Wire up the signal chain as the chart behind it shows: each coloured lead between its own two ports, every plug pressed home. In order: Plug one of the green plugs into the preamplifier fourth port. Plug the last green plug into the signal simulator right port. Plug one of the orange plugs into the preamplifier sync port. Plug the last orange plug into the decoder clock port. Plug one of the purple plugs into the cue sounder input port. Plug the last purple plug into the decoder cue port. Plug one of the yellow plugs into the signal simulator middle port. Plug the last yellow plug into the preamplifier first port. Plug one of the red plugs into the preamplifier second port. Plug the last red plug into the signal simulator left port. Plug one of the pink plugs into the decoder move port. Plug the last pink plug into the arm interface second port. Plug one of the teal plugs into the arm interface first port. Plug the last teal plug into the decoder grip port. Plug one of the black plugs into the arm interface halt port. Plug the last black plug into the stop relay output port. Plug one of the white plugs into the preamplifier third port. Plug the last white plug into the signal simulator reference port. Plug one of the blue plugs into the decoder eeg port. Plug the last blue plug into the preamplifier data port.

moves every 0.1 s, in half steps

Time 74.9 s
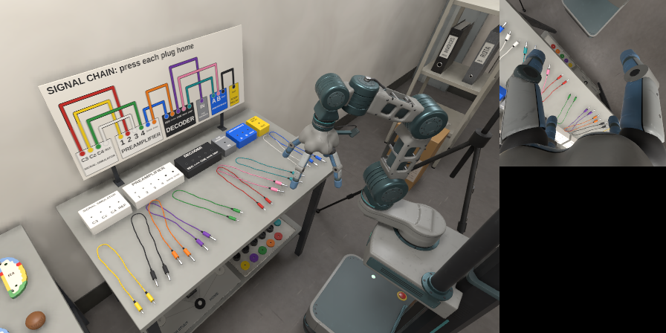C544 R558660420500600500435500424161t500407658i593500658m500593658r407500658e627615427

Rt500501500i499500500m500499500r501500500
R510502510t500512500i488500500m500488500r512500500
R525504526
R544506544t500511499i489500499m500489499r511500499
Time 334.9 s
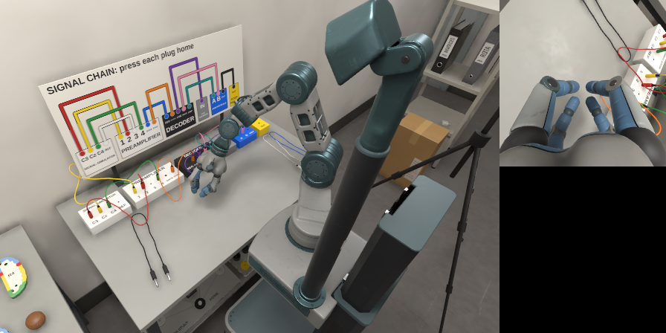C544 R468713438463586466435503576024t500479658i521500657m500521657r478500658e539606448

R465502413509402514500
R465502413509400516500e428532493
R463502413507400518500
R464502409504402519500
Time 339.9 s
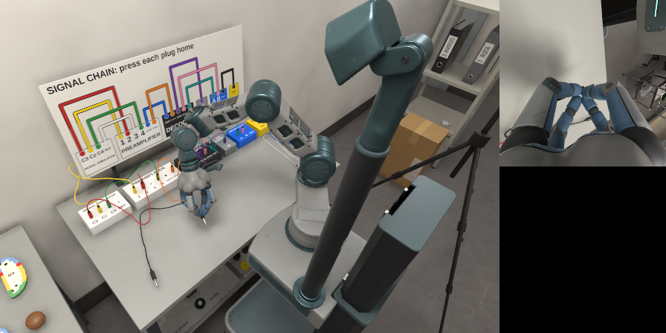C544 R475709415519591464472470409006t500485655i509500652m500509653r485500655e519618441

R570456596527498516500
R570456594529498516500t500513493
R570456594529498516500
R568458596529498516500
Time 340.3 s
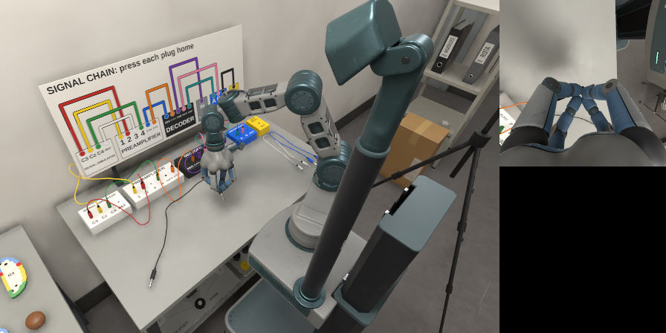C544 R489701436508598483476485404006t500485655i509500652m500509652r485500655e545608438

R568458598531498519500
R568456596533498519500
R568458596533498517500
R568460596531498517500
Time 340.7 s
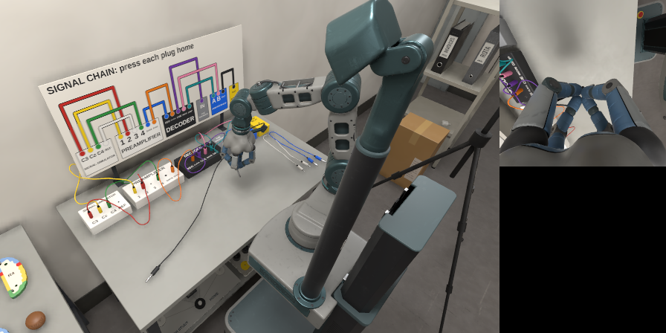C544 R504692456494600504478503402006t500485655i509500652m500509652r485500655e568600432

R568460598531500519500
R564466603531500519500e575492462
R562474607531500517500
R553486611531498517500
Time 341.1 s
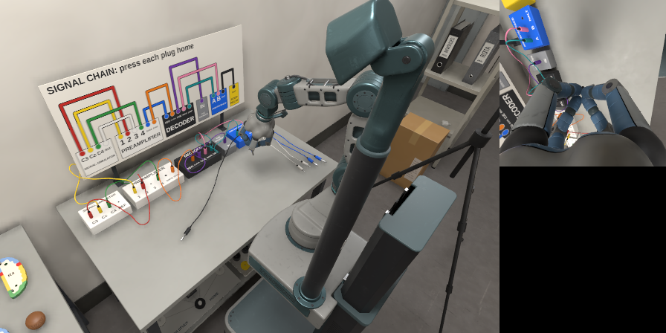C544 R517685478481595525477520405006t500485655i509500652m500509652r485500655e584598425

R541500617531498517500
R533516619529500516500
R524528619527500518500
R516536620525500517500
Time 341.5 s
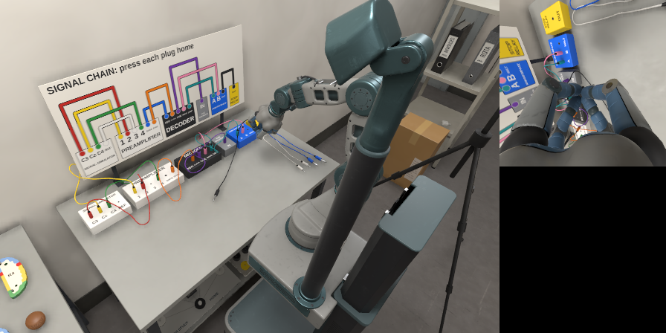C544 R523689503470586542475535410006t500485655i509500652m500509652r485500655e586599427

R510542619525500515500
R506544618525498515500
R502546619523498515500e478544579
R492548617520500514500
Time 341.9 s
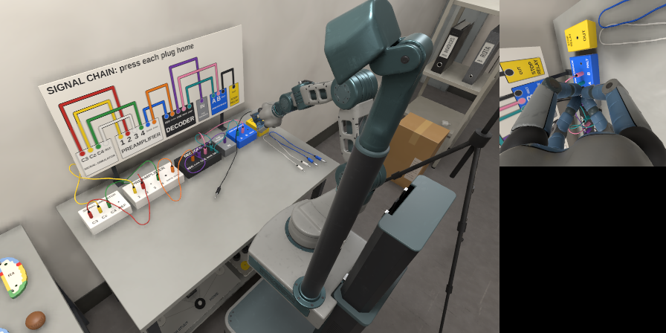C544 R524698528462575554472547416006t500485655i509500652m500509652r485500655e580605442

R481550610518500512500
R460550594514500509500
R451552570511500506500
R461550539
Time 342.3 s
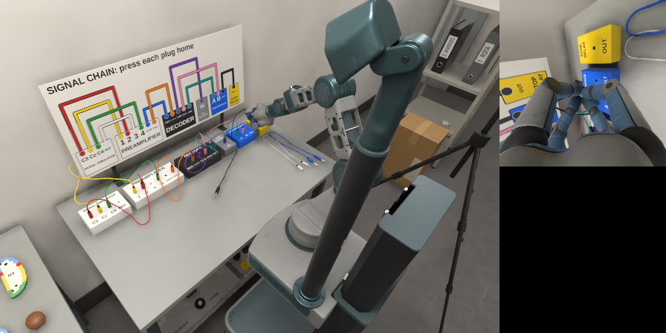C544 R517709546458568560470552420006t500485655i509500652m500509652r485500655e573616459

R478546518
R493530507
Rt500510495i489500493m500489493r517500490
R498502500t500505498i496500498m500496498r510500495
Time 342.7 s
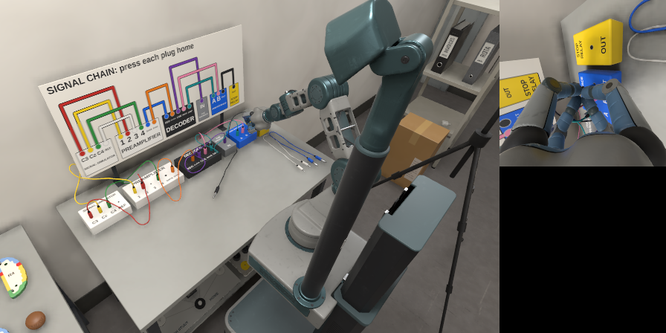C544 R516714547458567561469552421006t500485655i509500652m500509652r485500655e569620463

Rt500503499i499500500m500499500r507500497
hold
hold
hold
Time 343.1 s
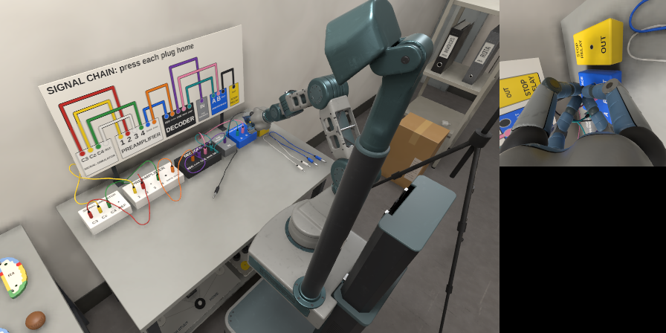C544 R515714547458567561469552421008t500484656i511500654m500511654r485500655e569620463

R496504501
R494506501
R496512501
R500514500
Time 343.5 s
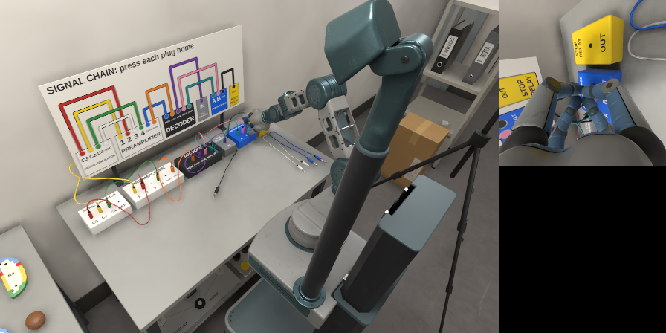C544 R515716547458567561469552421008t500484656i511500654m500511654r485500655e568621464

hold
hold
R500500500
hold
hold
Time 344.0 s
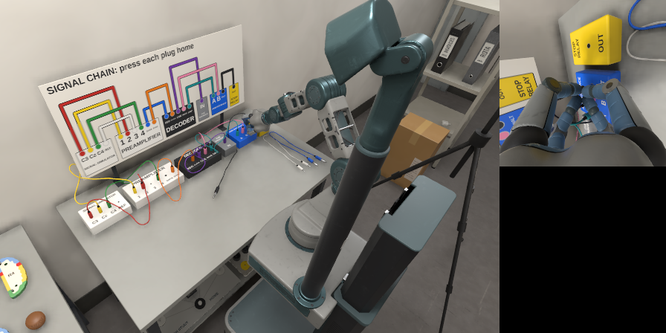C544 R515717547458567561469552421008t500484656i511500654m500511654r485500655e568621464

R500504500t500508496i492500495m500492495r512500493
R502510500498500500500t500509495i490500493m500489493r514500491
R502514502496500497500i490500494
R500516500495500497500t500511494i488500493m500488493r517500490
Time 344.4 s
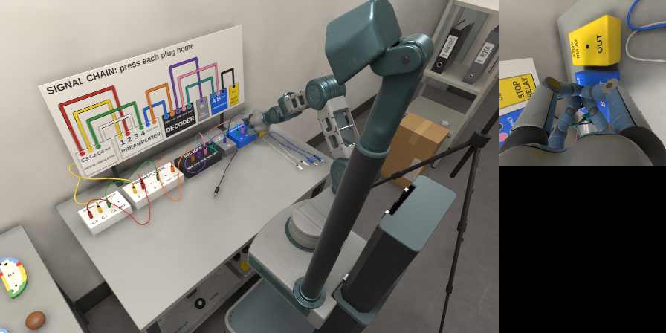C544 R515718548458568560469552420007t500484655i510500652m500510653r485500655e568622465

R500522500493500494500t500514492i485500490m500484490r521500487
R500526498491500494500t500516491i481500487m500481487r525500484
R500530498489500494500t500519489i478500484m500477484r529500481
R501532496488500491500t500521487i474500481m500474480r532500477
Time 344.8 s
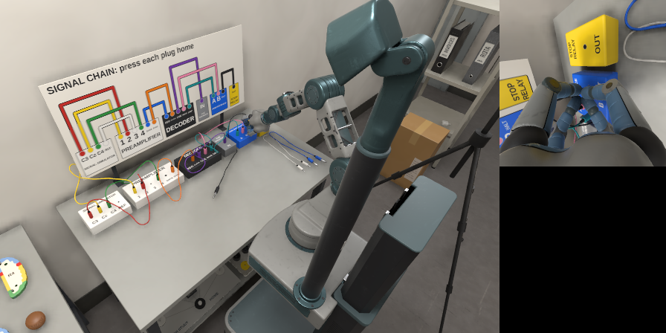C544 R515719548459570558470550419006t500484655i509500652m500509652r485500655e567622466

R501534496488500491500t500524485i472500477m500471477r535500473
R501538496486500491500i472500477
R501538496486500491500t500523485
R501544494488500491500
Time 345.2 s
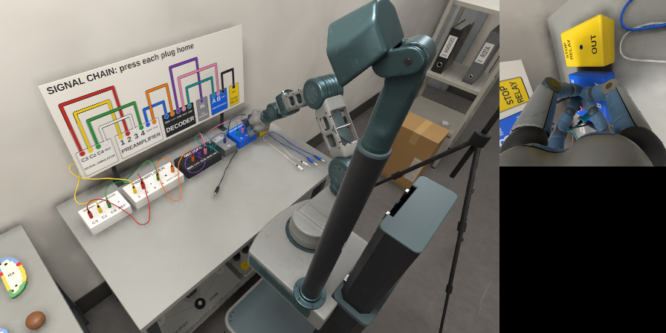C544 R515722547462575554472546416005t500485655i508500652m500509652r485500655e566623468

R500532498
hold
hold
hold
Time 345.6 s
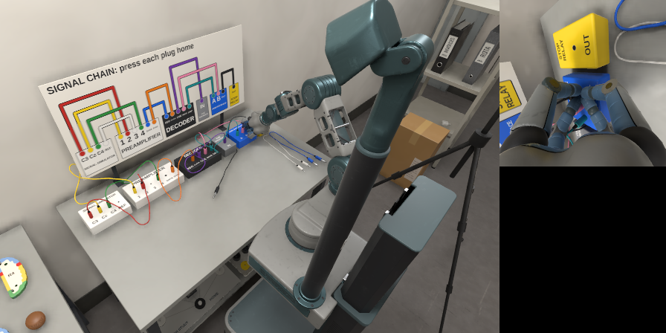C544 R515724547463576553472546416005t500485655i508500652m500508652r485500655e566624468

R498516498
hold
Rt500521487i475500481m500475480r532500476
R498512498t500510495i490500493m500490493r517500490
R498508498t500496501i509500503m500509503r498500500
R498502498t500490503i516500506m500516506r490500503
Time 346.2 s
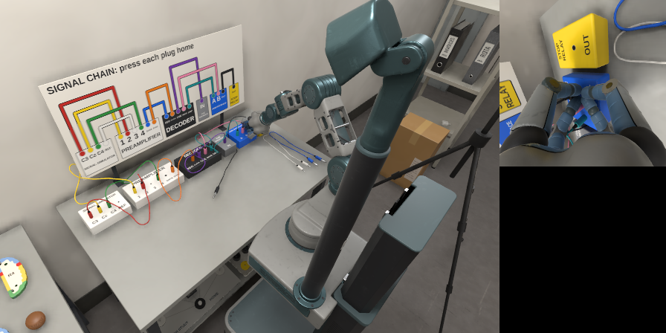C544 R516723547463577553472545415007t500484655i510500652m500510652r485500655e565623468

R495488503489500492500t500489503m500515505r489500503
R490472510480500486500t500490503i515500506m500516506r488500504
R489464516473500480500t500503501i502500504m500502504r500500502
R486462518470498479500t500505500i497500501m500498501r498500501
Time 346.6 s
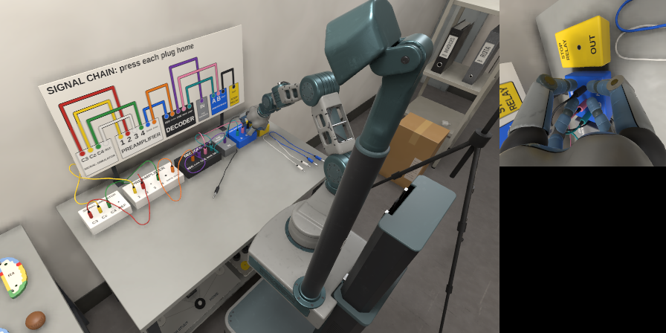C544 R515719549470585543476537410030t500474658i523500658m500524658r476500658e563621470

R492474511475500483500t500506500i494500500m500494500
Rt500506499i494500499m500494499
Rt500506500i494500500m500494500
R500500500t500506500i495500500m500495500
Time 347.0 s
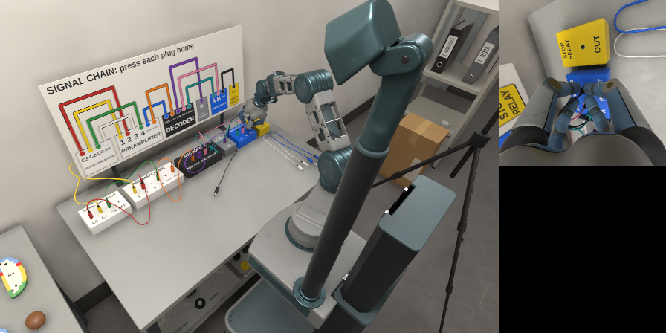C544 R514716550477591534478529407014t500483658i515500658m500516657r476500658e560621473

Rt500505500i495500500m500495500
Rt500506500i494500500m500495500
Rt500501500i494500500m500495500
Ri499500499m500494499
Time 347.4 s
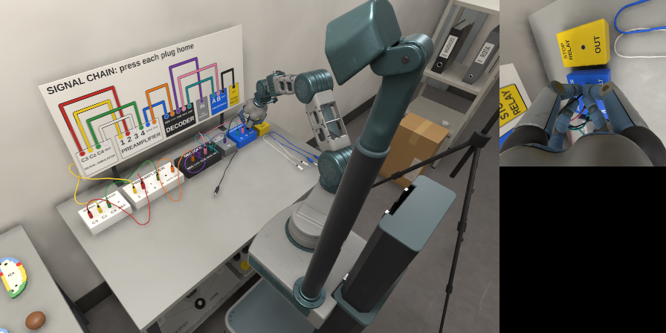C544 R514716550477591534478529407006t500487658i511500659m500512659r476500658e560621473

Rt500503498i496500498m500497498r502500499
R500504500t500509496i489500494m500490494r509500496
R500506500r508500497
R500512500r507500498
R498518498i489500494m500491495r504500498
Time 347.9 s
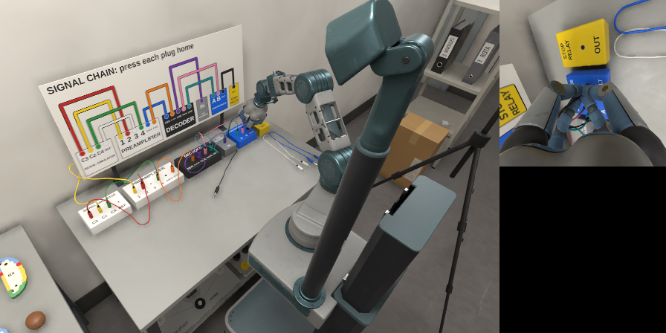C544 R514716550477591534478529407002t500488658i510500658m500509657r484500655e560622473

R498524498t500509496i488500493m500490495r504500498
R499530496i487500493r504500498e499516504
R501532496t500510495i485500492m500488494r505500498
R501540494t500511494i484500491m500487493r506500497
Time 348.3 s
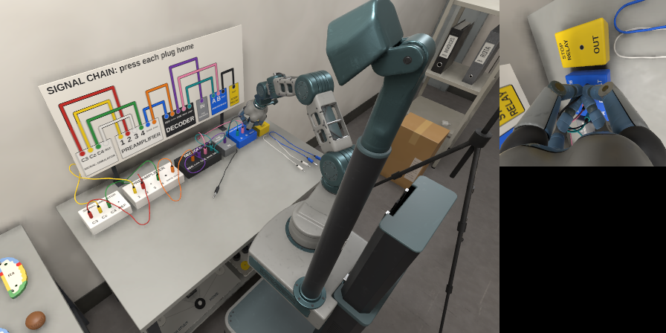C544 R514717550476591535478530407001t500488658i510500658m500508656r485500654e560623473

R501546494i483500490m500486492r507500496
R501548494t500513493i482500489m500485492r508500496
R501548494i480500489m500484492r509500496
Rt500514492i479500488m500483491r509500495
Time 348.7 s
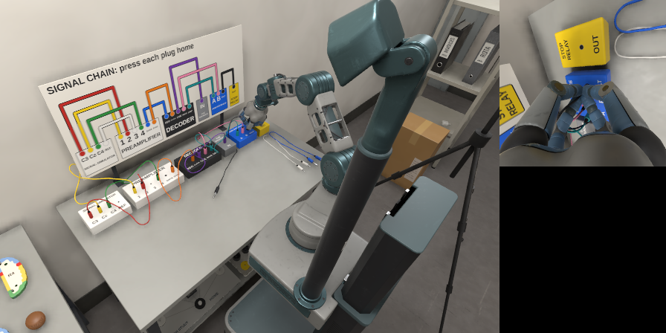C544 R514717549475590536478531408000t500488658i510500658m500508655r487500653e560623473

Rt500515492i478500487m500482490r510500494
Rt500516491i477500486m500481489r511500493
R501544494
R500524498496500497500t500510494i485500490m500489493r507500496
R500502500500500500500t500499498i500500497m500503499r499500501
R500496500t500491500i510500500m500512502r493500504
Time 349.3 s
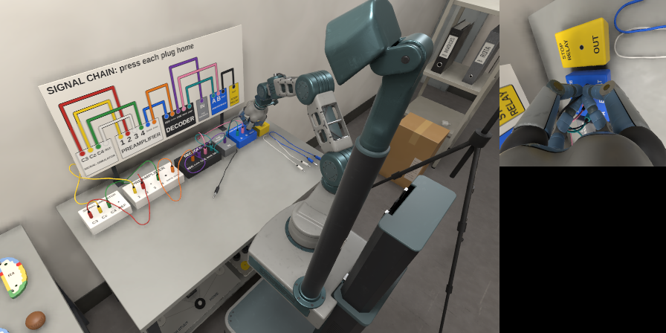C544 R514717549475590536478531407005t500487657i512500657m500510655r485500654e561622472

R500494498t500490500i511500500m500513502r492500504
R501488496t500492501r493500504
R506486491t500497501i504500501r497500502
R517482477r499500500
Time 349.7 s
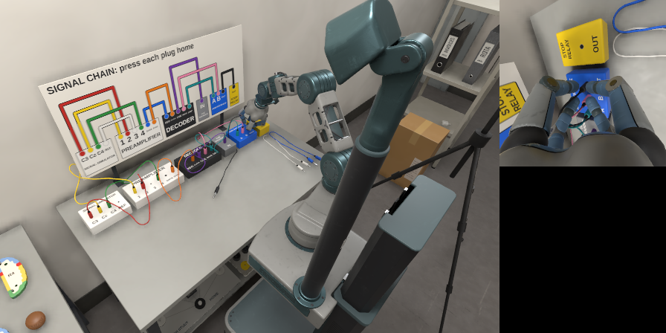C544 R515715548475590536478531408025t500478658i521500657m500521657r478500658e562621471

R525478460
R531468441492506498500
R524466421482510496500
R497478405469518494500
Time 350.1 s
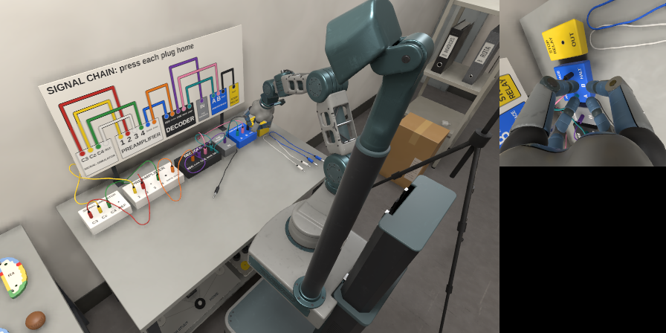C544 R520709534478593530473524407025t500478658i521500658m500522657r479500657e567613462

R465494395458524493500
R442508394449530491500e458504506
R436512397443532488500e448518524
R433514398439534487500
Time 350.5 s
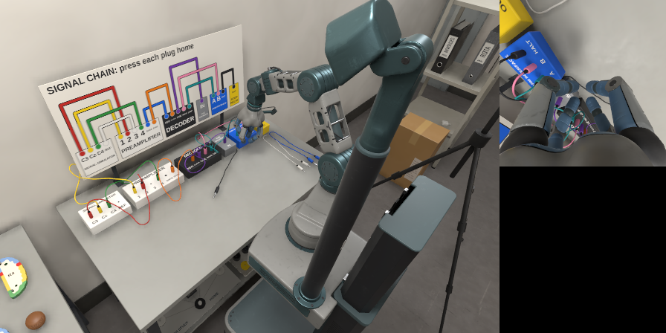C544 R509710511487599499454493412025t500478658i521500658m500522657r479500657e560612461

R431514400439536489500
R433516400439538489500
R435516399439536489500
R435518399441534490500
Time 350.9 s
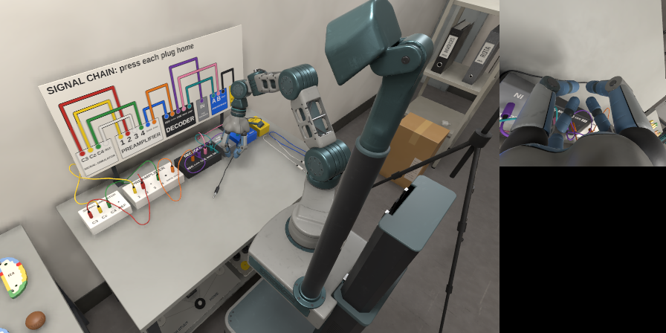C544 R495713489489592461431465437025t500478658i521500658m500522657r479500657e547618472

R435522399445532491500
R439526402451528492500
R443528409460522496500
R454526427472514496500
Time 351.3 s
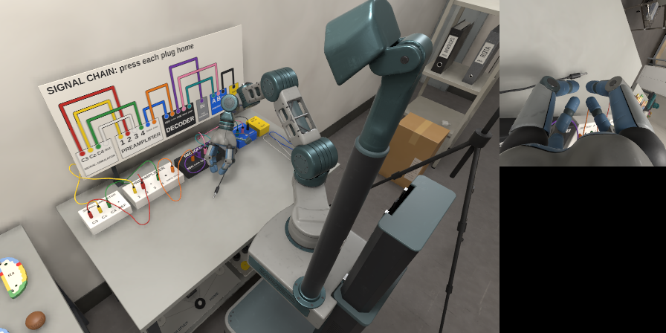C544 R482717469484576437420453463025t500478658i521500658m500522657r479500657e533625479

R466520446484508499500
R480514469492504500500
hold
R498502498
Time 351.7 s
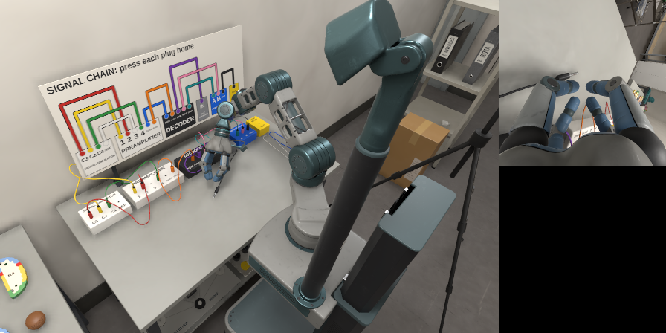C544 R479720463483573434419452468025t500478658i521500658m500522657r479500657e529627479

hold
hold
hold
R509518498
R517536495
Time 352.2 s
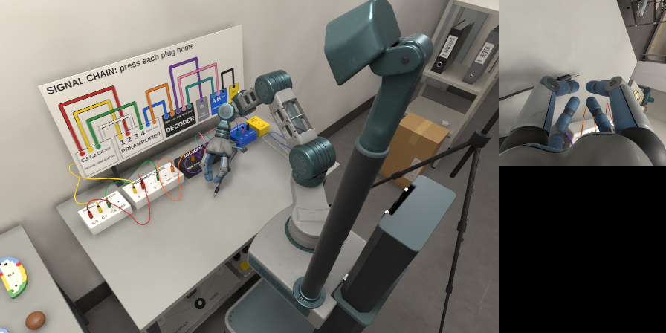C544 R480722462483573434419452468025t500478658i521500658m500522657r479500657e529628479

R519548496
R517550497
R511546496
R504534499
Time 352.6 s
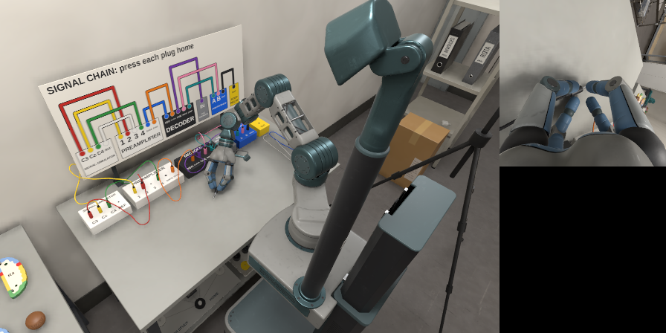C544 R483732462483573433419452468025t500478658i521500658m500522657r479500657e529633482

R500518502
R500508502t500499500
Rt500501499i495500498m500497499r502500499
Rt500507497i487500494m500489495r510500496
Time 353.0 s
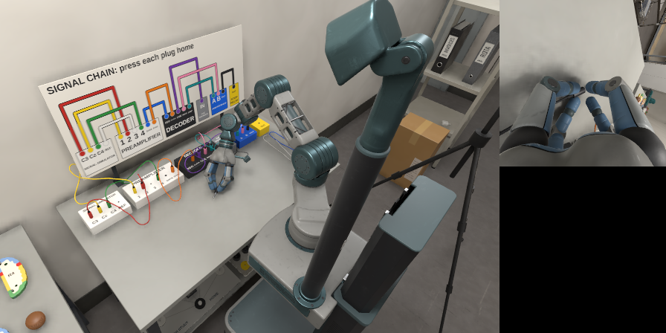C544 R483733462483573434419452467021t500481656i519500657m500520657r481500656e529634482

Rt500512494i480500489m500481490r517500491
Rt500514493i479500487m500479488r522500488
Ri487500492m500487492r520500489
Rt500512494i490500494m500490494r519500490
Rt500519489i480500486m500480486r529500481
Rt500524485i473500479m500473479r536500474
Rt500525484i473500478m500472478r537500473
Rt500524485
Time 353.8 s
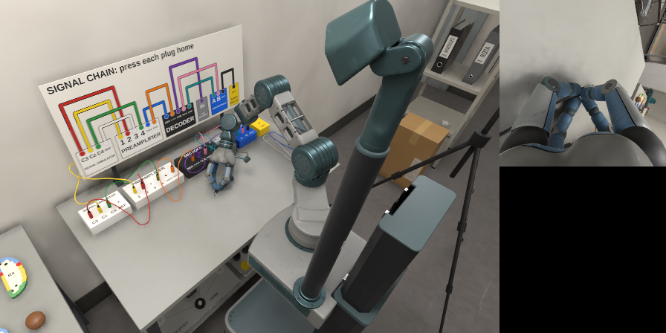C544 R483733462483573434419452467008t500483655i507500651m500510651r483500655e529634482

hold
hold
R503478507502500500500t500521488i478500483m500476483r532500478
R509454518506498501500t500519490i481500486m500479486r529500481
R517432536514494503500t500516491i484500489m500483489r525500484
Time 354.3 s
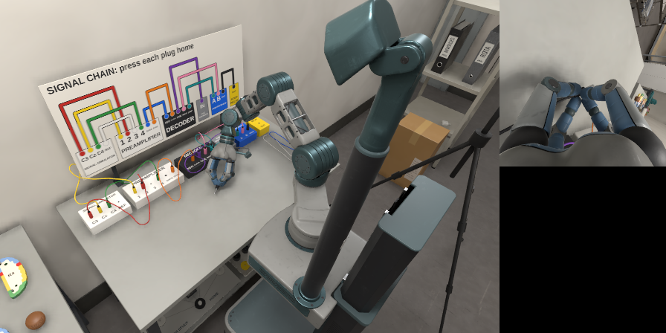C544 R484727465483575436419452465008t500483655i507500651m500510652r483500655e531630481

R527420555522492504500t500511495i492500495m500490495r518500490
R534414572532488505500t500509496i494500497m500493496r515500492
R540412582538484506500t500511495i492500495m500490495r517500491
R541412586543480507500t500513494i489500493m500488493r520500489e565450452
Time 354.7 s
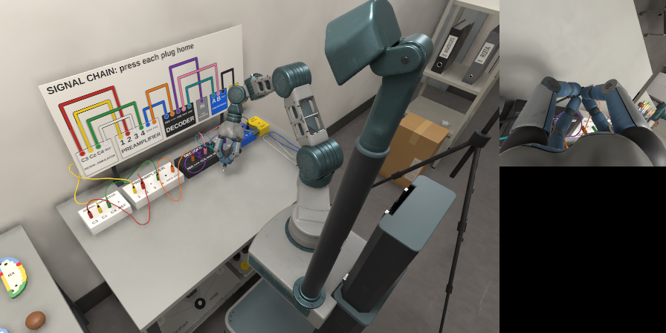C544 R491709481485588454425460447010t500482656i508500652m500511653r482500656e542617473

R541412586547480508500t500514492i487500491m500486491r522500487
R541412586551478509500t500515492i486500491m500485490r523500486
R541412586555478509500t500514492
R542414584557476510500m500486491
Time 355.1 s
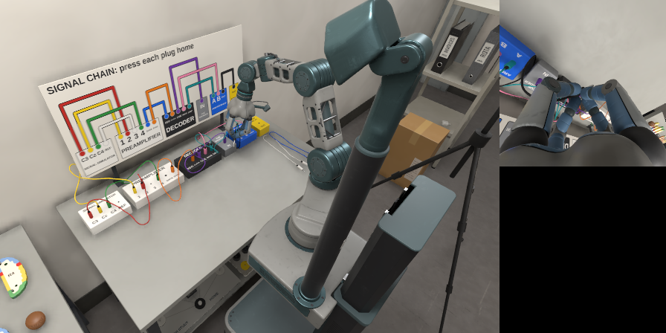C544 R500691500483598487438479424009t500483656i507500652m500511652r482500656e556608461

R544412585559476510500i487500492
R543414587559476510500
R543416589559478510500
R545420591557478510500
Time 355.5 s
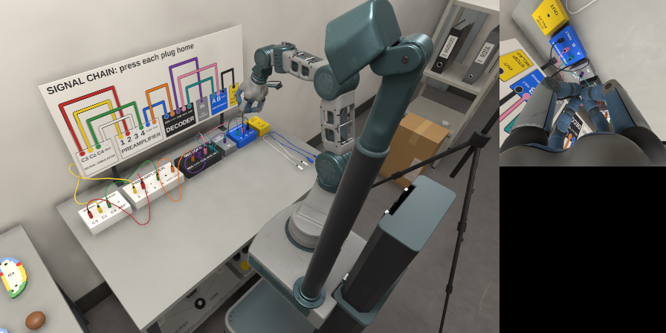C544 R509673519474594524453509412009t500483655i507500652m500511652r482500656e568602448

R544424595556480507500
R540442604551480509500
R537460616549482508500
R538482624543484507500
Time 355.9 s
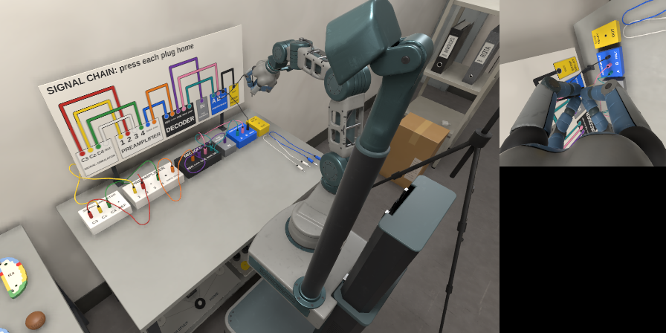C544 R518662542464579550464538415009t500483655i507500652m500511652r482500656e575601446

R535500626539486508500
R531534615529490506500
R531566596520494504500
R523600556e507544555
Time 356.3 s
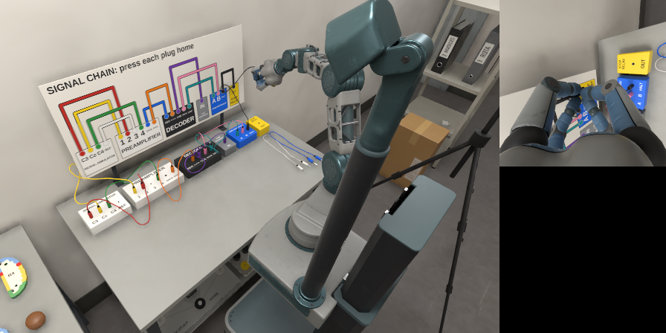C544 R524670564458568560468551420009t500483655i507500652m500511652r482500656e576607458

R518622520e506540540
R513632495
R511632488
R513626484
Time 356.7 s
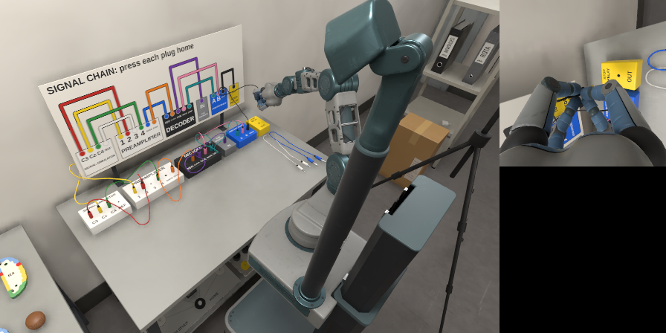C544 R527697564458567561468552421009t500483655i507500652m500511652r482500656e577615466

R518610483
R513586486
R506562493t500511495i491500494m500489494r519500489
R503534496t500505498i498500499m500497498r512500494
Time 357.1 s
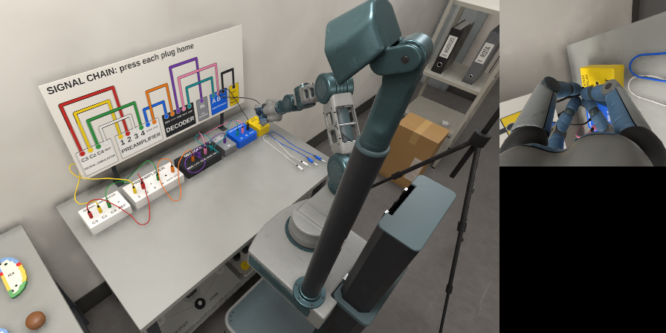C544 R529713561458567561468552421010t500483656i508500652m500511653r482500656e576621471

R500512498t500503499i501500500m500499500r509500496
R500502500t500504498m500499500
Rt500506497r508500496
R500500500
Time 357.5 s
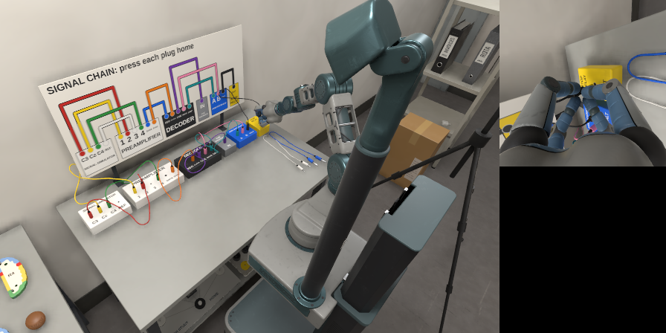C544 R529714561458567561468552421012t500481656i510500653m500513654r482500656e576622472

hold
hold
R502502500
R502506500
R502510500
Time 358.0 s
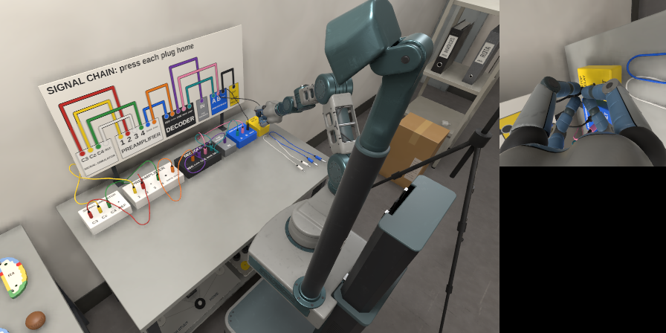C544 R530715561458567561468552421012t500482656i510500653m500513654r482500656e576622472

R502514500
R500510500
hold
hold
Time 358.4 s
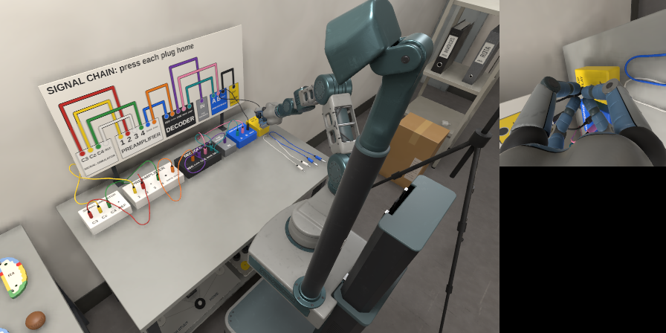C544 R530717561458567561468552421012t500482656i510500653m500513654r482500656e576623473

hold
R500506500t500509495i493500496m500492495r515500492
R498510500498500500500t500511495i491500495m500490494r517500491
R498514502496500497500t500511495i490500495m500490494r518500491
